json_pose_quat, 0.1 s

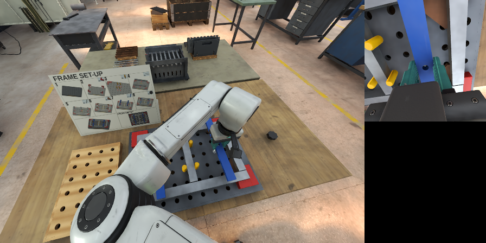R 684 -5 88, -1 0 -100, -1 -100 0, 30. Base. Head -12 55. Camera 513 180 542, 56 -12 -82, -21 -98 0
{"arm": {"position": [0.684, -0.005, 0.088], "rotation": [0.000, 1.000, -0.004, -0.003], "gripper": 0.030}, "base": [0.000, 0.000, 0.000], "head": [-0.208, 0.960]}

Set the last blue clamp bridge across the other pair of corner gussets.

{"arm": {"position": [0.684, -0.004, 0.075], "rotation": [0.001, 1.000, 0.000, 0.001], "gripper": 0.018}, "head": [-0.206, 0.961]}
